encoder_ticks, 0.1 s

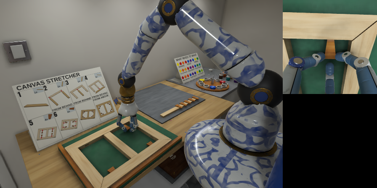R joints -19 45 -2 105 2 30 132, 500 138 834, 1 0 -100, -44 -90 0, 19, tips 0 -20 147, 17 11 147, -11 6 145. Torso joints 571. Base. Camera -52 533 1325, 69 -59 -42, -66 -75 -2
1832,2557,2027,3237,2073,2394,3549,19,0,-20,147,17,11,147,-11,6,145,571,0,0,2048

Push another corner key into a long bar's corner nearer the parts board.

1832,2562,2027,3231,2074,2395,3549,5,0,-15,145,13,5,145,-11,6,145,571,0,0,2048
